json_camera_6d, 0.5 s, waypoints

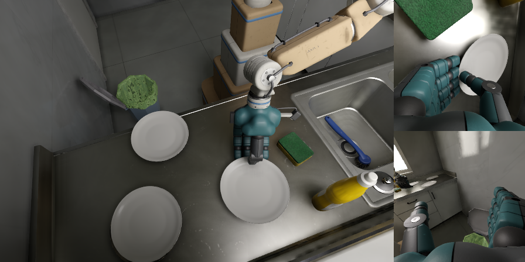R -402 -753 1049, -19 92 -33, -94 -7 33, 156, tips 0 -96 181, 43 93 184, 14 93 184, -14 93 184, -43 93 184. L 172 76 691, 4 83 56, -6 56 -83, 0, tips 0 14 179, 43 -9 183, 14 -9 183, -14 -9 183, -43 -9 183. Camera 673, -7 -50 -86
{"right": {"position": [-0.402, -0.753, 1.049], "rotation": [-0.277, -0.375, -0.885, -0.943, -0.072, 0.325], "gripper": 0.156, "thumb": [0.000, -0.096, 0.181], "index": [0.043, 0.093, 0.184], "middle": [0.014, 0.093, 0.184], "ring": [-0.014, 0.093, 0.184], "little": [-0.043, 0.093, 0.184]}, "left": {"position": [0.172, 0.076, 0.691], "rotation": [0.997, -0.003, -0.074, -0.060, 0.557, -0.828], "gripper": 0.000, "thumb": [0.000, 0.014, 0.179], "index": [0.043, -0.009, 0.183], "middle": [0.014, -0.009, 0.183], "ring": [-0.014, -0.009, 0.183], "little": [-0.043, -0.009, 0.183]}}

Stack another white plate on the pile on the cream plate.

{"right": {"position": [-0.402, -0.753, 1.049], "rotation": [-0.275, -0.376, -0.885, -0.943, -0.073, 0.324], "gripper": 0.156, "thumb": [0.000, -0.096, 0.181], "index": [0.043, 0.093, 0.184], "middle": [0.014, 0.093, 0.184], "ring": [-0.014, 0.093, 0.184], "little": [-0.043, 0.093, 0.184]}, "left": {"position": [0.170, 0.064, 0.647], "rotation": [0.997, -0.012, -0.070, -0.051, 0.560, -0.827], "gripper": 0.000, "thumb": [0.000, -0.006, 0.169], "index": [0.043, -0.001, 0.179], "middle": [0.014, 0.001, 0.179], "ring": [-0.014, 0.000, 0.179], "little": [-0.043, -0.001, 0.179]}}
